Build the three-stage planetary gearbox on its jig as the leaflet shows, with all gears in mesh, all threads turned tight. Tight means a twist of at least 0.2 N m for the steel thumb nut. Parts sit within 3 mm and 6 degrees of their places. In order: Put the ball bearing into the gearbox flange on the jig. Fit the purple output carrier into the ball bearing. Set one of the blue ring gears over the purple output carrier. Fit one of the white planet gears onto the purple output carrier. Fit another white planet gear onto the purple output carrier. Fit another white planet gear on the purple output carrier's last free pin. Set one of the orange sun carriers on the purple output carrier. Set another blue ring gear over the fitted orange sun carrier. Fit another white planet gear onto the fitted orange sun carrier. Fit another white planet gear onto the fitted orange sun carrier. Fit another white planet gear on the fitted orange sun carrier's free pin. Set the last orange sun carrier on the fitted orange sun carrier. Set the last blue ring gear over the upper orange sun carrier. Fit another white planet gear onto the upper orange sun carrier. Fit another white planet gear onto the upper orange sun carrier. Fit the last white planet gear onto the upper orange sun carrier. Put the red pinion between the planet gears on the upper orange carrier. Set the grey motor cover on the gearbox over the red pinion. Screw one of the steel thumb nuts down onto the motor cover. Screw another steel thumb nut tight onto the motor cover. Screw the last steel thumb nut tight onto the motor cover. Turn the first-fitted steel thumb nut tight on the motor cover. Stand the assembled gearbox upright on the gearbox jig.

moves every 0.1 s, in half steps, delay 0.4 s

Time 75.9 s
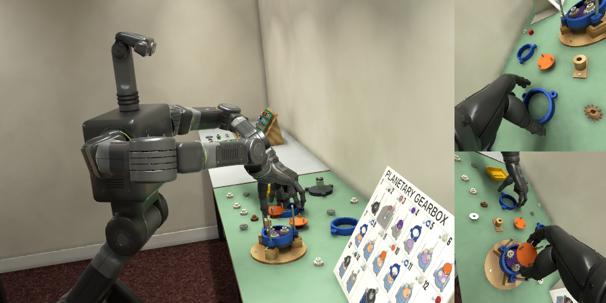C515 R520625563498600501568501573054t514512625i523581626m506581625r490541561l478540555e457560485 L534648632500600500424500565096t515513623i524394624m506394625r490460566l478461560e492585722

R496520499500504500500
R496536499
R499544499500500500500
R499540499t501505500
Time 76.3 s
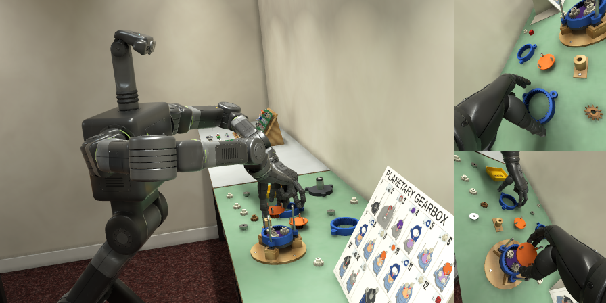C515 R520625563498600501568500573054t514512625i523581626m506581625r490541561l478540555e457560485 L534648632500600500424500565096t515513623i524394624m506394625r490460566l478461560e492584722

R499528499500498500500
R497518500
R499512501500502500500
R499510501500508500500
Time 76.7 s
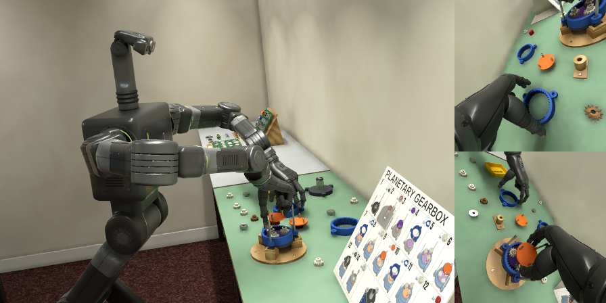C515 R520632563498600501569501572054t514512625i523581626m506581625r490541561l478540555e458563485 L534648632500600500424500565096t515513623i524394624m506394625r490460566l478461560e492584722

R499508499500516500500
R499508499501520499500
R499506499501520499500
R497502500500512500500
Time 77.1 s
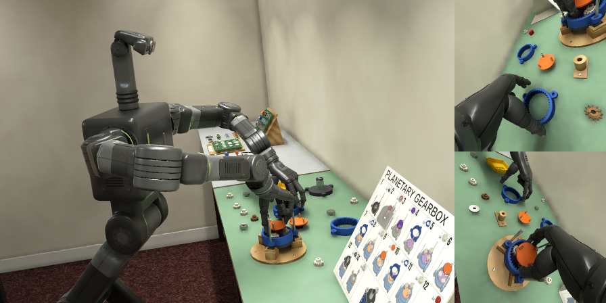C515 R520637563497600501569501572054t515512625i523581626m506580625r490541561l478540555e459565486 L534648632500600500424500565096t515513623i524394624m506394625r490460566l478461560e492584722

hold
hold
hold
hold
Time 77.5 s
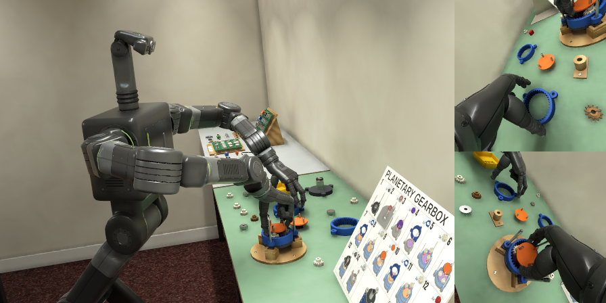C515 R520639563498600502577500563054t515512625i523581626m506580625r490541561l478540555e458567485 L534648632500600500424500565096t515513623i524394624m506394625r490460566l478461560e492584722

hold
R497500500
hold
hold
R499500499
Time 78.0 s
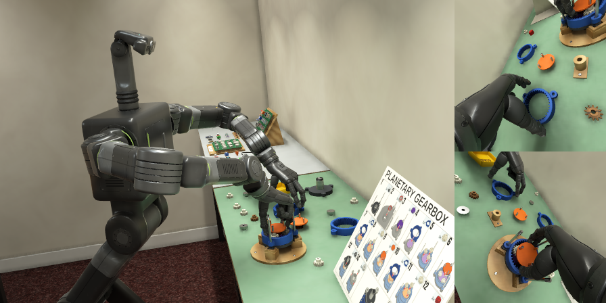C515 R520639563498600502578501562054t515512625i523581626m506580625r490541561l478540555e459567485 L534648632500600500424500565096t515513623i524394624m506394625r490460566l478461560e492584722

hold
hold
hold
hold
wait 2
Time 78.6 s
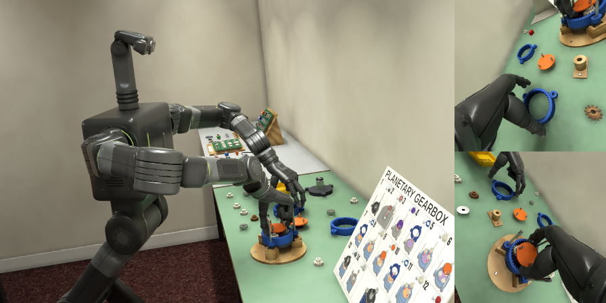C515 R520639563498600502578501562054t515512625i523581626m506580625r490541561l478540555e459567485 L534648632500600500424500565096t515513623i524394624m506394625r490460566l478461560e492584722

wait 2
Rt500502500i500499500m500499500 L497514500t500490501i500505501m500505500
R497498500t499500500i500499500m500499500 L499528501
Rt500499500i500501500m500501500 L499528501t500492501i500505501m500505500
R499498499t500498500i500502500m500502500 L500514500t500494500i500505500m500505500
Rt500498500i500503500m500503500 L499504499t500499500i500505500m500505500
R499496499t500497500i500503500m500503500 Lm500505500
R497486500t500492500i500508500m500509500r500500502l500500501 Li500498500m500505500
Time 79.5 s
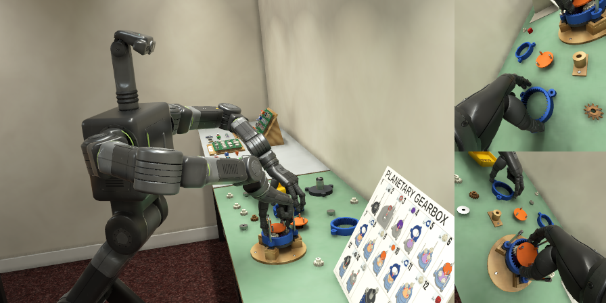C515 R520639563498600502578501562055t515511625i524581626m506581625r490541561l478540555e459567485 L534651632500600500424500565090t515504624i524399625m506398625r490460566l478461560e492585722

R497472500t501492500i500509500m500510500r500499503l500500502 Lm500505500
R499450501500502500500 Lt500493501i500503500m500502500
R499428499500506500500m500503500r500499503l500500502 Lt500485502i500508501m500504501r500500498l501499498
R498404493499514499500t500499500 L497494500t501478501i499511501m500507500r500500497
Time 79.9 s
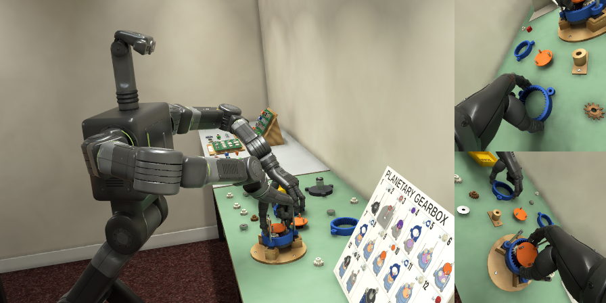C515 R520639563497600502578501562060t514509625i524584626m506583625r490541561l478540555e459567485 L534653632500600500424500565085t515503624i524403625m506403625r490460566l478461560e492586721

R500388483499522499500r500500502e474444492 L497490500t501479501m500510500l501499497
R501386465499530499500l501499502e464444488 L497484500i499510501r500500497
R503398442500536500500e454454484 L500480500t500481500r500500497l501500498
R504436415500540500500e446480476 L499486499l500500498
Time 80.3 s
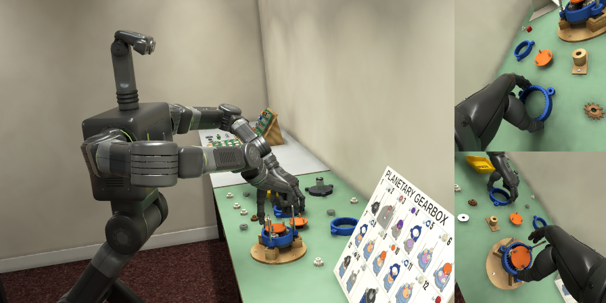C515 R520628562498600502580501560077t515501625i524592626m506593625r491540564l478540558e457563485 L534653632500600500424500565083t515501624i524404625m506403625r490459565l479461559e492586721

R512470395499540499500e446500473 L499492499r500500497l500500498
R526496386499540499500e459510480
R544506390497540500500e476506488 Lr500499497l500499498
R564510401497540500500
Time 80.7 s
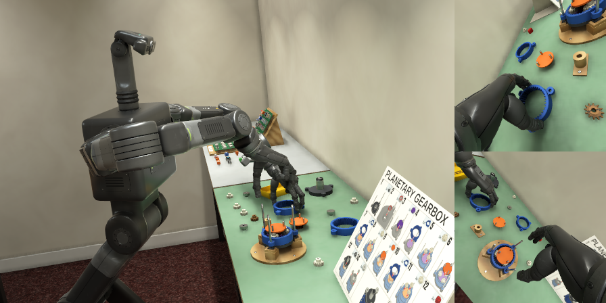C515 R521608556499600501590500544077t515501625i524592626m506593625r491540566l479539559e450552482 L534650633500600500424500565082t515500624i524404625m506404625r490459562l479460556e492585722

R580506416497536500500
R579506435499528499500 Lr500499498l500499498
R571506446499522499500
R553504462499514499500 L497498500
